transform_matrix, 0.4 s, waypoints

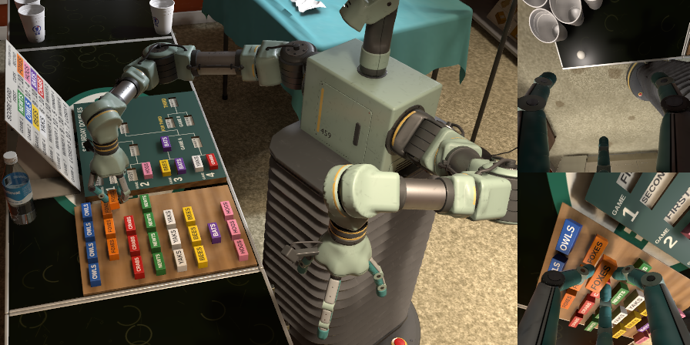R 518 -365 774, -3 5 -100, -91 42 5, 26, tips 0 -23 147, 16 12 144, -16 12 144. L 496 364 1044, 0 0 -100, 0 -100 0, 142, tips 0 82 147, 71 -41 147, -71 -41 147. Base. Camera 1122 836 1928, -52 -57 -63, -76 65 5
right matrix: -0.417 -0.909 -0.025 0.518 -0.908 0.415 0.053 -0.365 -0.038 0.045 -0.998 0.774; gripper: 0.026; thumb: 0.000 -0.023 0.147; index: 0.016 0.012 0.144; middle: -0.016 0.012 0.144
left matrix: 1.000 0.001 -0.002 0.496 0.001 -1.000 0.000 0.364 -0.002 0.000 -1.000 1.044; gripper: 0.142; thumb: 0.000 0.082 0.147; index: 0.071 -0.041 0.147; middle: -0.071 -0.041 0.147
base: 0.000 0.000 0.000

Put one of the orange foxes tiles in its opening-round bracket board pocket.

right matrix: -0.419 -0.906 -0.052 0.463 -0.907 0.414 0.080 -0.462 -0.051 0.081 -0.995 0.772; gripper: 0.011; thumb: 0.000 -0.015 0.144; index: 0.014 0.008 0.143; middle: -0.014 0.008 0.143
left matrix: 1.000 0.001 -0.001 0.496 0.001 -1.000 0.001 0.364 -0.001 -0.001 -1.000 1.044
